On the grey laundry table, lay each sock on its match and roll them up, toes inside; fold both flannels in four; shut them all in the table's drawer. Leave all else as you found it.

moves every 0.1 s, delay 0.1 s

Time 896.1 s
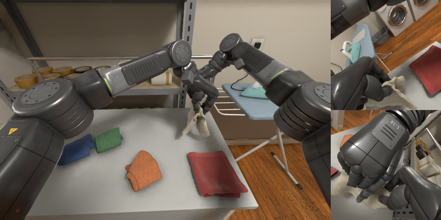C536 R532570369498600499400498493007t515529625i517551625m504550627r488547622l473549609e573537301 L534569345502600501400502494007t512473625i519451625m502452626r487451622l472410609e447535301 E500527

hold
hold
hold
hold
hold
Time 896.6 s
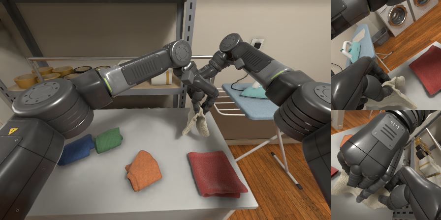C536 R532570369498600499400498493007t515529625i517551625m504550627r488547622l473549609e573537301 L534569345502600501400502494007t512473625i519451625m502452626r487451622l472410609e447535301 E500527

hold
hold
hold
hold
hold
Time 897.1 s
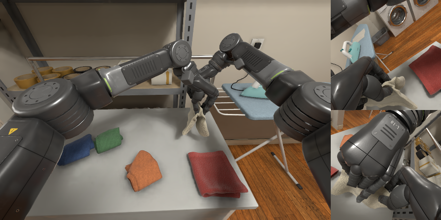C536 R532570369498600499400498493007t515529625i517551625m504550627r488547622l473549609e573537301 L534569345502600501400502494007t512473625i519451625m502452626r487451622l472410609e447535301 E500527

hold
hold
R506499498501501498500 L505499498500500498500
R512500498501501495500 L512499497500501496500
R519500498501502493500 L519500497500501495500
R521501499500502492500e500494498 L522501497500502494500
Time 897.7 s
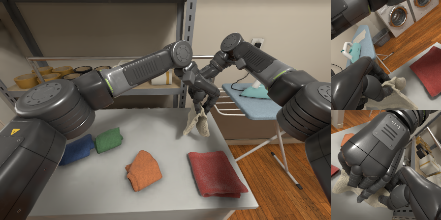C536 R534570369500600500400500494007t515529625i517551625m504550627r488547622l473549609e575536301 L536569345504600501400504495007t512473625i519451625m502452626r487451622l472410609e449536301 E500527

R524502499501502491500 L524501497500502493500e516507500
R525503498501502490500 L526502497500502491500e515509500
R527504498501502489500 L527502497500501491500
R528505498500502488500 L529504496500501490500
R528506499500502488500 L530504497500501490500
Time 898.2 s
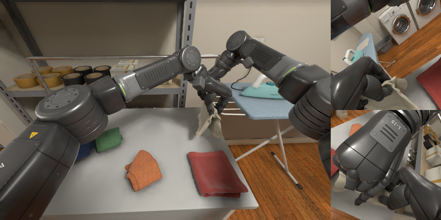C536 R545571369515599500401515497007t515528625i517550625m504550627r488547622l473549609e578533299 L548570345516599500401516498006t512472625i519451625m502451626r487452622l472410609e455539302 E500527

R529507499501501488500t502527491 L531506497500501489500e519514498
R530509498501500488500 L531507497500500489500e518511497
R531511498501499488500 L531510497501499488500e516515498
R528512498500499488500 L530512497501499488500e517520498
R525514499500499489500 L527514498500499488500
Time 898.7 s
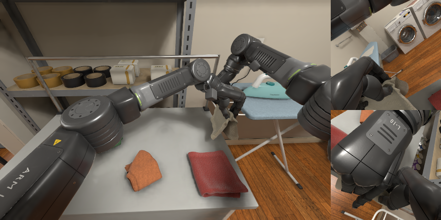C536 R560576369533594501406533498006t515528625i517549625m504549626r488547622l473549609e581533298 L564574345532595501405532499006t513472625i519451625m502451626r488452622l472410609e463546301 E500527

R520516498500500490500 L523516497500499489500
R516518498501500492500 L518517497500499491500
R512519498501499493500 L514519497500499493500
R510520498501499494500 L511520497500499494500
R507519499500499495500 L508520497500499494500
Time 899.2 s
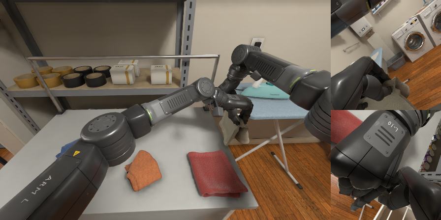C536 R570584369546589502412546497006t516528626i517549625m504549626r488547622l473549609e585535298 L575581344546589501411546497005t513472625i519451625m502451626r488452622l472410609e469556300 E500527

R504517499500500496500e499505501 L505518498
R495511499 L498512498500500497500
R487505499 L490506498
R480502498 L482503498
R477503498 L479503497
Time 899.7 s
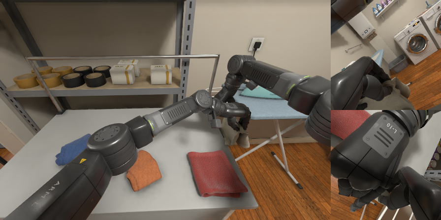C536 R571591369551586502414551496006t516528625i517549625m504549626r488547622l473549609e585537298 L576589344551586502414551497005t513471625i519451625m502451626r488453622l472410609e468563300 E500527

R475504499 L477503498
R474505499 L476504498
R471505499 L475505499500500500500
R470506499 L473506499
R468507500500499501500 L472506499500500501500
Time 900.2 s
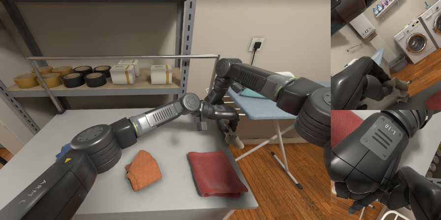C536 R560594368551586502414551496006t516528626i517549625m504549626r488547622l473549609e581538299 L565591344551586502414551497005t513471625i519451625m502451626r488453622l472410609e456567302 E500527

R468508500e480504506 L471507499e473503501
R467509499 L471508499500500501500
R467509499 L470508498
R465511499501499501500 L469509498
R466511499 L469511499500499500500
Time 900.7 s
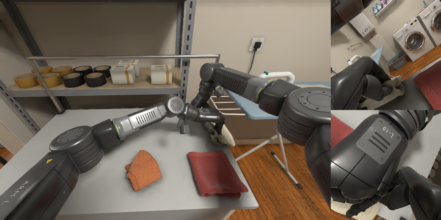C536 R545598368550587502414550495006t516528626i517549625m504549626r488547622l473549609e573540302 L552595344550587502414550497005t513471625i519451625m502452626r488453622l472410609e442569302 E500527

R466511499501498500500 L469512498
R466509498500497500500 L470511498500498500500
R464506497500495500500e469506504 L469508498499497500500e472504494
R465504496500494500500e470504502 L470506497499495500500e471500493
R465503495501493500500 L469505496500494500500e469498492
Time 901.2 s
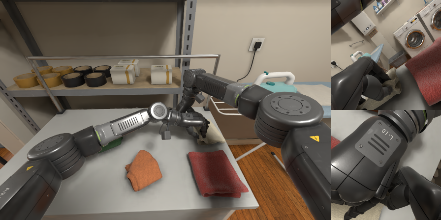C536 R529604368549587504414550492006t516528626i517549625m504549626r488547622l473549609e563544304 L538601344550587504414550494005t512471625i519451625m502452626r488453622l472410609e429573299 E500527

R467502493500493500500 L470504495500493500500
R468502493500492500500 L471504495500493500500
R469501492500492500500 L473503495499492500500
R472501491501492500500 L475503494500491500500
R474501490500492500500 L476502493500491500500
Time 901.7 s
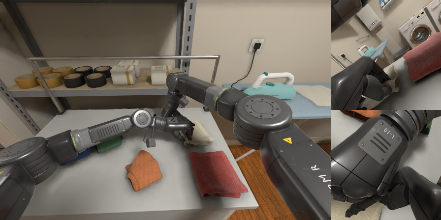C535 R513606366549587510415550482005t517529626i517549625m504549626r488547622l473549609e551546304 L523603343549586509415550485005t512471625i519451625m502452626r488453622l472410609e414572295 E500527

R477501489500492500500e486509500 L478501492500491500500
R478501489500493500500e488511500 L480501492499492500500e479481493
R482500490500494500500e491511500 L483501492500493501500e483478494
R484500491500495500500e491508499 L486501493500494501500e487479495
Re494506499 L492500495e493487497
